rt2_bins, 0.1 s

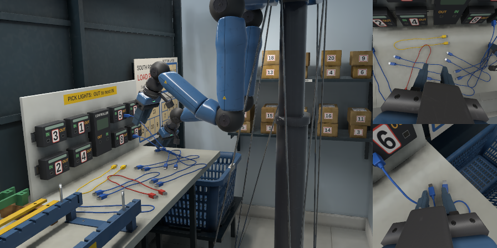R 543 -273 40, 55 -33 -77, -51 -86 1, 34. L 453 133 244, 48 -13 -87, -27 -96 0, 34. Base. Camera -189 1410 495, 33 -93 -19, -94 -33 -3

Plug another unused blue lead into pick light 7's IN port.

0 129 130 128 128 128 128 163 128 128 128 128 128 128 162 128 128 128
